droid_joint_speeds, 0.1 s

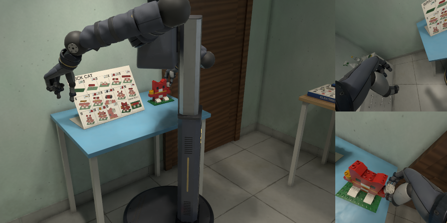R joints -50 4 63 105 66 -48 -15, 82 -575 111, 15 13 -98, 67 -74 1, 23, tips 15 27 124, 24 65 125, 6 66 125, -10 43 57, -22 42 52. L joints 62 129 -77 131 114 -37 -28, 291 449 374, 0 0 -100, -94 34 0, 31, tips 15 -15 124, 15 -78 125, 6 -43 74, -10 -40 66, -21 -40 59. Torso joints 829. Base. Camera -213 1351 722, 14 -91 -39, -99 -15 -1

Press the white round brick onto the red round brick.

[0.00, 0.00, 0.00, -0.01, 0.01, 0.00, 0.00, 0.91, 0.000, 0.000, 0.000, 0.000, 0.000, 0.000, 0.000, 0.000, 0.000, 0.000, 0.000, 0.000, 0.000, 0.000, 0.000, 0.00, 0.00, 0.00, 0.01, 0.00, 0.00, 0.01, 0.68, 0.000, 0.000, 0.000, 0.000, 0.000, 0.000, 0.000, 0.000, 0.000, 0.000, 0.000, 0.000, 0.000, 0.000, 0.000, 0.000, 0.000, 0.000, 0.00]
